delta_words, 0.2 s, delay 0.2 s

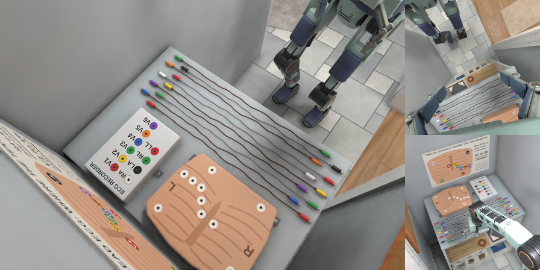R 315 561 505, 0 100 -1, 61 -1 -79, 138. Base. Camera 828, -5 92 39, 100 5 0

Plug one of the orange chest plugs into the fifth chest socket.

R left 11 down 2 away 2 tipaway 0
